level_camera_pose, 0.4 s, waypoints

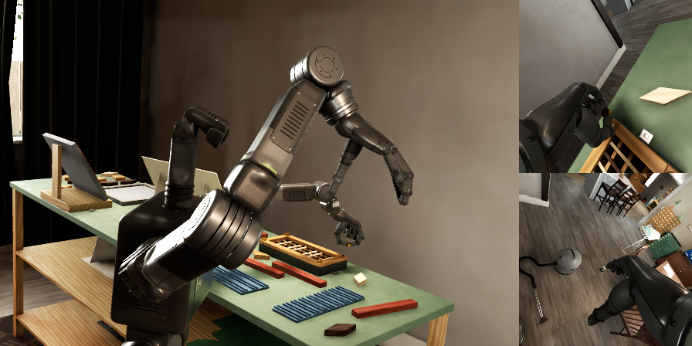R 201 210 985, 0 100 0, 99 0 -15, 96, tips 15 -12 123, 21 106 124, 4 106 125, -13 107 122, -28 104 102. L 359 624 1986, 3 100 1, -98 3 -22, 7, tips 18 -32 106, 20 -61 108, 6 -45 63, -10 -43 56, -22 -42 51. Base. Camera 1572, 1 19 98, 100 -7 0
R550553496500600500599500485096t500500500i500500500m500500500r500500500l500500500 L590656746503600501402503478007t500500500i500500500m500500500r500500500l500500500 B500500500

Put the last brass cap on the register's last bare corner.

L586663750502600501402502478000t500490495i501512493m500501500
